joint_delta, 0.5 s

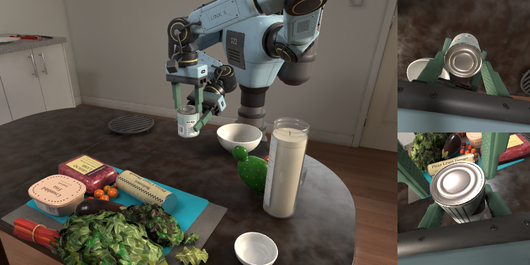R joints 83 -23 -104 81 21 -76 95, 416 284 134, 79 39 -47, 44 -90 0, 64. L joints -43 135 38 110 117 -70 77, 414 282 188, -3 3 -100, 53 -84 -4, 64. Torso joints 186. Camera 704 1031 483, -36 -83 -43, -92 40 0

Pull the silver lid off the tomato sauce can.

R500501500502500501500490 L508499503498507490495488
